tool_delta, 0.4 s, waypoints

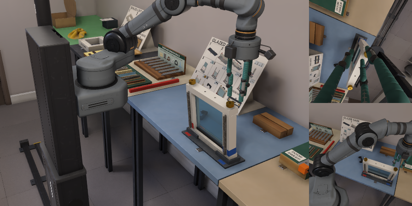R 295 482 1020, 2 100 0, 8 0 -100, 44. Base. Camera 769, 1 45 89, 100 -1 0

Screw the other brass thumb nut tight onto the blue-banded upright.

R494502501501503410500
